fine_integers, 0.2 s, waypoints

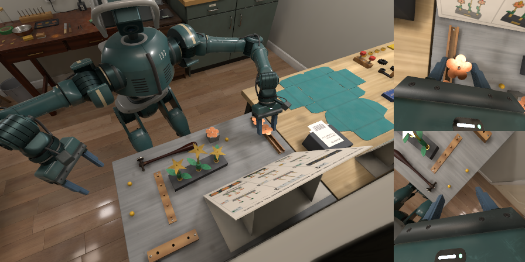R 378 -360 192, 27 23 -94, 65 -76 0, 74. L 540 269 58, 39 -13 -91, -32 -95 0, 57. Base. Camera 749 -252 694, -49 36 -79, 62 78 -2
37842,-35965,19180,-27928,-10233,-5096,7416,53963,26899,5813,29662,-4869,6325,5655,0,0,0

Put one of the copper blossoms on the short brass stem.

37815,-36027,19173,-27924,-10232,-5095,7416,53179,21199,8559,28531,-8578,5649,4778,-2,-1,-1
